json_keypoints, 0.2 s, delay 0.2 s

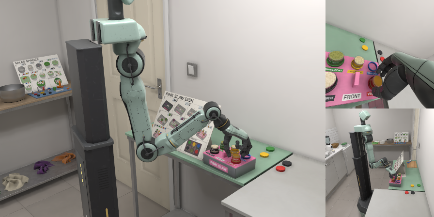R 515 -164 106, 0 0 -100, 96 -29 0, 45, tips 19 23 148, 31 87 150, 8 88 150, -13 51 71. Base. Camera -447 -1449 891, 39 86 -33, 90 -43 -4
{"arm": {"points": [514.3, -164.6, 225.9, 483.7, -154.7, 105.8, 545.8, -173.7, 106.0], "thumb": [19.1, 23.5, 148.5], "index": [31.0, 87.3, 150.0], "middle": [8.0, 87.8, 150.1], "ring": [-13.3, 50.9, 70.5]}, "base": [0.0, 0.0, 0.000]}

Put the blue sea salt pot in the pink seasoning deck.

{"arm": {"points": [551.2, -112.2, 255.6, 509.7, -102.0, 138.6, 575.6, -110.2, 133.5], "thumb": [19.2, 23.6, 148.5], "index": [31.0, 88.8, 150.0], "middle": [8.0, 89.0, 150.0], "ring": [-13.3, 48.3, 79.4]}}
